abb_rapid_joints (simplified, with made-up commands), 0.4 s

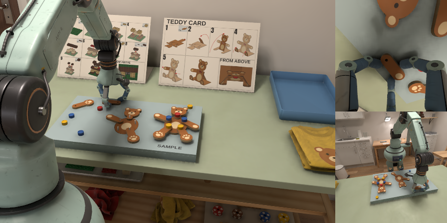R joints 1 53 75 0 44 -116, 586 -12 33, 0 0 -100, -43 91 0, 43, tips 0 -30 133, 25 15 133, -26 15 132. Torso joints 275. Base. Camera -500 -330 657, 86 8 -51, 10 -99 1
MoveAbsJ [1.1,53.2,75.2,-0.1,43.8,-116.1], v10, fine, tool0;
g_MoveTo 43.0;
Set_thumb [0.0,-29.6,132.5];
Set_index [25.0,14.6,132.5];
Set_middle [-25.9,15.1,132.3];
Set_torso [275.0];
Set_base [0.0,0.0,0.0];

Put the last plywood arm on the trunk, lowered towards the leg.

MoveAbsJ [1.1,53.3,75.2,-0.2,43.7,-116.1], v10, fine, tool0;
g_MoveTo 30.8;
Set_thumb [0.0,-22.6,132.5];
Set_index [20.9,12.6,132.4];
Set_middle [-22.3,12.9,132.2];
Set_base [-0.1,0.2,0.0];
